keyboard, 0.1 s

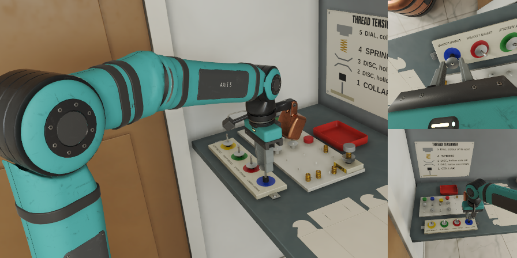R 113 532 847, 0 100 0, -34 0 94, 31. Camera 600, -6 43 90, 99 14 0

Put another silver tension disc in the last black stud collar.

> f1 x6
